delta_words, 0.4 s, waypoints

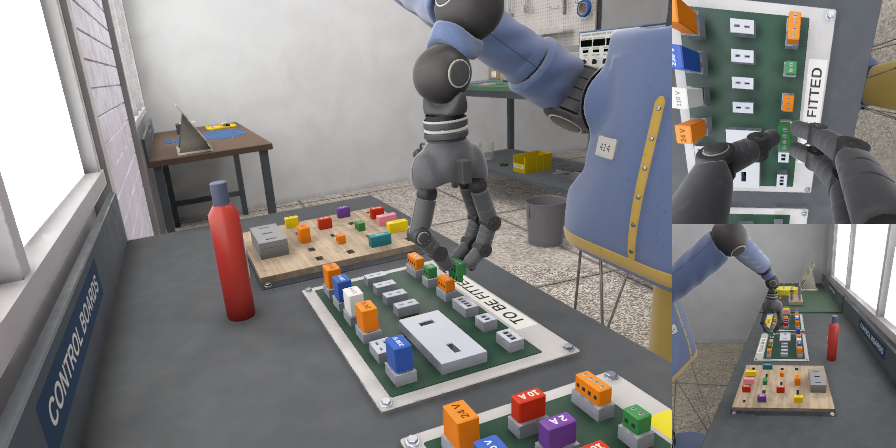R 146 296 725, 3 100 1, 95 -3 31, 11, tips 0 -16 175, 15 17 177, -15 17 177. Base. Camera 1330, -3 30 95, 99 11 0

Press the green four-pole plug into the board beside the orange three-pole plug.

R right 9 down 28 near 14 tipaway 0 close 11t500525488i500481492m500481492 B500500500
